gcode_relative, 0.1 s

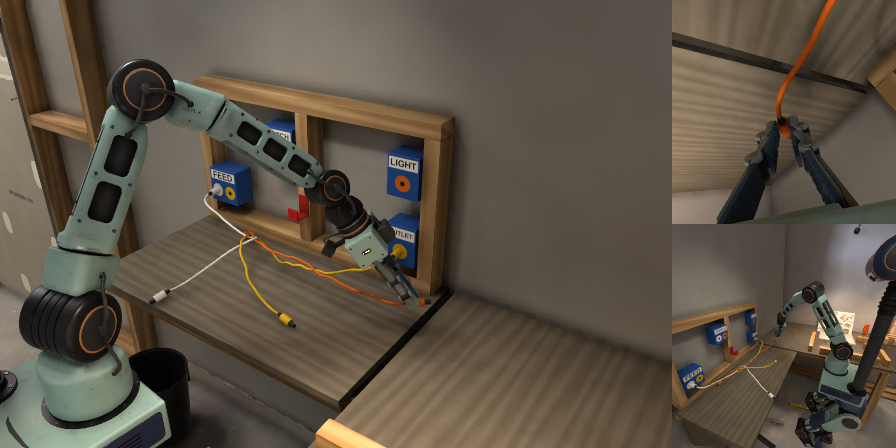R 573 -241 126, 36 -44 -82, 77 64 0, 16. Camera -233 -777 776, 66 60 -45, 66 -75 -1

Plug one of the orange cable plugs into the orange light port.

G91 G1 X-6.2 Y-17.4 Z2.9 A-0.4 B-0.1 C-0.8 S0.0
